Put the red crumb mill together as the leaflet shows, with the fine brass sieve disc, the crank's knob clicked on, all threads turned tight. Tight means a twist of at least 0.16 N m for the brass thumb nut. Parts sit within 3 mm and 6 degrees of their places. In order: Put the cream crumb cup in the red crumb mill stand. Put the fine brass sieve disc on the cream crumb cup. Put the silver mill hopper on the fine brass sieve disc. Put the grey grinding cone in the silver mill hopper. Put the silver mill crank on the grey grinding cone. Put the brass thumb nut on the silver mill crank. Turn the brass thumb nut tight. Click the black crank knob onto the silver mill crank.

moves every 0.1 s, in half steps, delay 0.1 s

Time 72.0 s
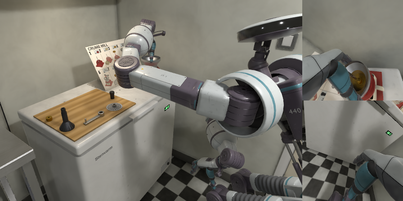C527 R573721450500600500436500577119t521486652i530630654m506630655e600653542 L501596604501600500498500400119t522522647i530362650m506362650e475574471

L500450500t500506496i500493493m500494496e506468505
L503442500i500496497
L503442500t499500500
L500456500
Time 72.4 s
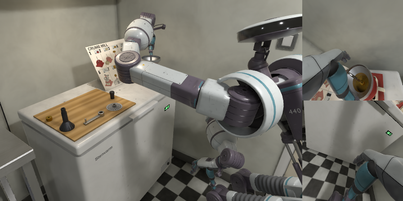C527 R573721450500600500436500577119t521486652i530630654m506630655e600653542 L501586603501600500498500400119t522530642i530354643m505354645e476569472

L500472500i500501501
L500490500
hold
hold
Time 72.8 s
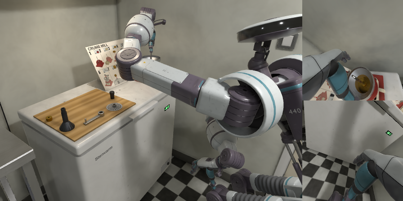C527 R573721450500600500436500577119t521486652i530630654m506630655e600653542 L501581603501600500498500400119t521529642i530355644m505354645e477566473

hold
Lt500498501i500502502m501501500
Lt502494505i502507506m501505503
Lt501489508i503510508m502510507
Lt501487507i503513507m503513508
Lt500490504m502510506
